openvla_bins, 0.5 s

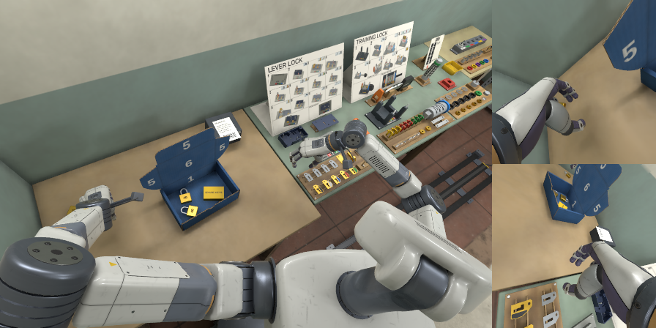R 213 1 1005, -12 51 85, -99 -16 -5, 46, tips 15 16 124, 24 77 125, 6 78 125, -10 40 67, -21 39 59. L -421 137 838, -16 53 84, 50 77 -39, 48, tips 15 -15 124, 23 -78 126, 6 -78 125, -10 -40 66, -21 -39 59. Base. Camera 934, 12 -52 -84

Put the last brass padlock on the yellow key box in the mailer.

128 128 128 128 128 128 124 128 128 128 128 128 128 128 128 128 128 128 128 128 128 128 86 121 128 151 102 64 126 128 128 128 128 128 128 128 128 128 128 128 128 128 128 128 128 128 128
